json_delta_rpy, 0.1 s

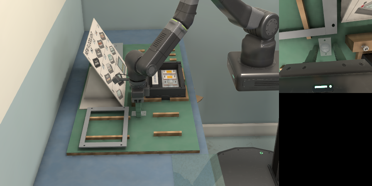R 595 283 25, 0 0 -100, -2 -100 0, 45. Base. Camera 556 1758 932, 2 -87 -49, -100 -1 -3

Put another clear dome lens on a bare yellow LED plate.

{"arm": {"position": {"x": -0.2, "y": -0.1, "z": -0.4}, "grip": 0.26}}
